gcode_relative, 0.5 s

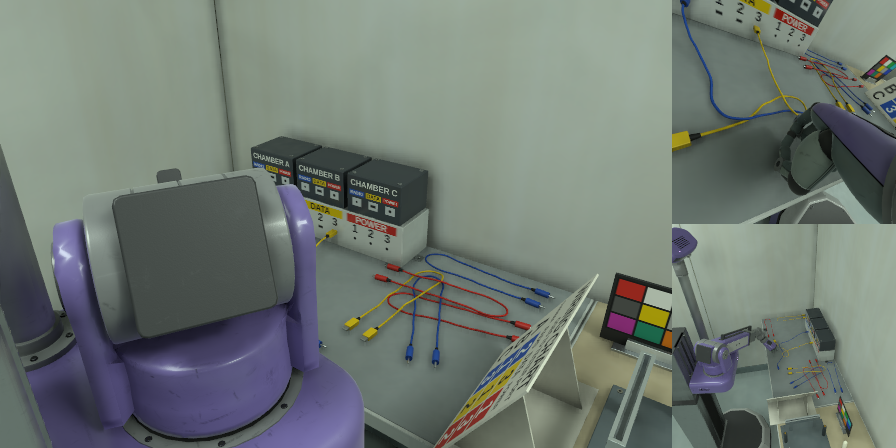R 361 455 765, 6 17 -98, 86 -50 -3, 0, tips 17 42 103, 20 51 101, 7 33 70, -8 29 64, -17 31 57. Base. Camera -125 -337 1423, 62 63 -46, 71 -71 -2

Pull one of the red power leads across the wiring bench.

G91 G1 X0.5 Y0.4 Z-5.5 A0.0 B0.0 C0.0 S1.7
M100 (thumb) -1.0 -15.5 4.4
M100 (index) -2.9 18.0 7.2
M100 (middle) 0.0 3.9 14.3
M100 (ring) -0.8 2.0 12.9
M100 (little) -1.6 0.9 8.5
